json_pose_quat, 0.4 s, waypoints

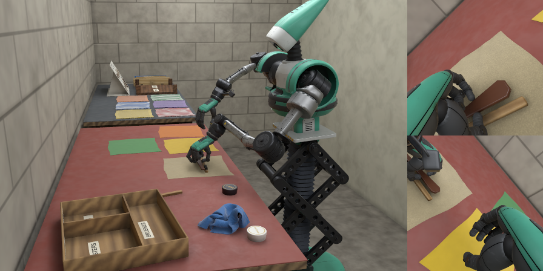R 363 -266 125, 0 -1 -100, 94 34 0, 28, tips 15 25 124, 21 68 125, 4 68 125, -13 69 121, -28 71 109. L 441 -38 11, 1 1 -100, -100 -4 -1, 12, tips 18 -28 107, 18 -65 108, 6 -45 63, -10 -43 56, -22 -42 51. Base. Camera 705 1657 641, -16 -95 -28, -99 17 0
{"right": {"position": [0.363, -0.266, 0.125], "rotation": [0.002, 0.573, 0.820, -0.002], "gripper": 0.028, "thumb": [0.015, 0.025, 0.124], "index": [0.021, 0.068, 0.125], "middle": [0.004, 0.068, 0.125], "ring": [-0.013, 0.069, 0.121], "little": [-0.028, 0.071, 0.109]}, "left": {"position": [0.441, -0.038, 0.011], "rotation": [0.004, -0.721, 0.693, 0.001], "gripper": 0.012, "thumb": [0.018, -0.028, 0.107], "index": [0.018, -0.065, 0.108], "middle": [0.006, -0.045, 0.063], "ring": [-0.010, -0.043, 0.056], "little": [-0.022, -0.042, 0.051]}, "base": [0.000, 0.000, 0.000]}

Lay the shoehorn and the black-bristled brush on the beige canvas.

{"right": {"gripper": 0.027}, "left": {"position": [0.441, -0.039, 0.007], "gripper": 0.000, "thumb": [0.018, -0.031, 0.105], "index": [0.018, -0.061, 0.106], "little": [-0.021, -0.042, 0.050]}}
